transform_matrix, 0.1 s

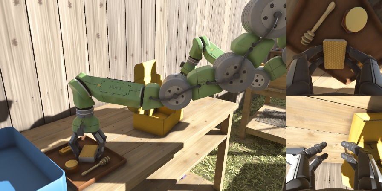R 481 -196 139, 37 1 -93, -2 100 0, 36, tips 18 -26 146, 18 26 146, -18 26 146, -18 -26 146. L 578 406 25, 0 0 -100, 85 53 0, 56, tips 18 36 147, 18 -36 147, -18 -36 147, -18 36 147. Base. Camera 30 887 480, 51 -80 -32, -84 -54 0
right matrix: -0.929 -0.017 0.371 0.481 -0.014 1.000 0.010 -0.196 -0.371 0.005 -0.929 0.139; gripper: 0.036; thumb: 0.018 -0.026 0.146; index: 0.018 0.026 0.146; middle: -0.018 0.026 0.146; ring: -0.018 -0.026 0.146
left matrix: -0.528 0.849 0.001 0.578 0.849 0.528 -0.004 0.406 -0.004 -0.001 -1.000 0.025; gripper: 0.056; thumb: 0.018 0.036 0.147; index: 0.018 -0.036 0.147; middle: -0.018 -0.036 0.147; ring: -0.018 0.036 0.147
base: 0.000 0.000 0.000

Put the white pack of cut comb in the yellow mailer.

right matrix: -0.928 -0.017 0.371 0.481 -0.013 1.000 0.011 -0.196 -0.371 0.005 -0.929 0.139; gripper: 0.037; index: 0.018 0.026 0.147; middle: -0.018 0.025 0.146
left matrix: -0.528 0.849 0.001 0.578 0.849 0.528 -0.004 0.406 -0.003 -0.002 -1.000 0.025; gripper: 0.036; thumb: 0.018 0.022 0.144; index: 0.018 -0.017 0.143; middle: -0.018 -0.016 0.143; ring: -0.018 0.016 0.143
